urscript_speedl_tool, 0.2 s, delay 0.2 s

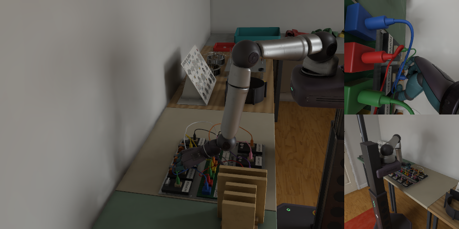R -12 843 1139, -45 71 54, -83 -11 -55, 29, tips 15 17 107, 16 79 107, 6 43 72, -10 41 64, -21 39 59. Base. Camera 885, -3 46 89, 100 6 0

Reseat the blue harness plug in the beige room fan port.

speedl(in_tool([-0.047, 0.004, -0.102, 0.00, 0.00, 0.00]), a=5)
rq_move(172)
set_thumb([0.000, 0.000, 0.000])
set_index([0.002, -0.010, 0.006])
set_middle([-0.005, 0.000, 0.006])
set_ring([0.000, -0.004, 0.007])
set_little([0.000, 0.000, 0.000])
set_base([0.000, 0.000, 0.00])
